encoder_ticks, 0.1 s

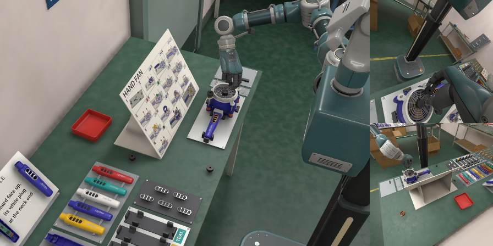R joints 86 73 -105 89 123 -87 -118, 398 -349 898, 0 1 -100, -61 79 1, 18, tips 15 30 124, 24 62 126, 5 62 125, -10 43 56, -22 42 51. Torso joints 709. Base. Camera 184 906 1963, 21 -66 -72, -94 -35 5
3032,2884,850,3064,3453,1057,705,18,15,30,124,24,62,126,5,62,125,-10,43,56,-22,42,51,709,0,0,2048

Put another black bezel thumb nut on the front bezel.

3033,2899,855,3029,3411,973,589,3,17,44,120,23,54,124,6,56,123,-10,43,56,-21,42,51,709,0,0,2048
